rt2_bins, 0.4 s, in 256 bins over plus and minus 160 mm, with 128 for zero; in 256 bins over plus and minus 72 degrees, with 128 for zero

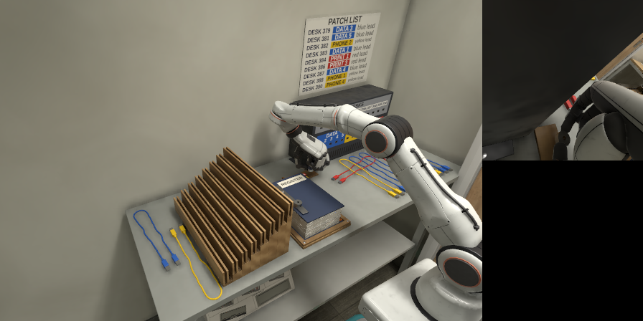R 667 -5 26, 0 0 -100, -66 -75 0, 9, tips 24 45 154, 25 87 156, 9 64 90, -14 60 80, -31 59 73. Base. Camera -99 695 705, 76 -37 -53, -45 -89 -1

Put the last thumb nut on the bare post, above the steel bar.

0 102 165 176 129 128 158 255 129 130 127 129 127 127 128 128 128 128 128 128 128 128 128 128 128 128
